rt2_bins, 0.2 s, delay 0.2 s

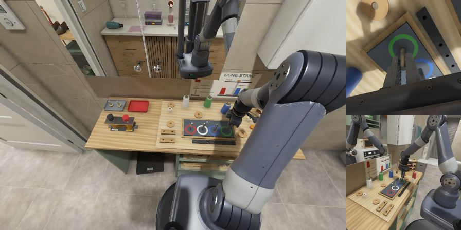R 472 -56 88, 0 0 -100, -98 17 0, 11. Base. Camera 13 170 718, 58 14 -80, 23 -97 0

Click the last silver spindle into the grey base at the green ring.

0 127 127 120 128 128 128 255 128 128 128
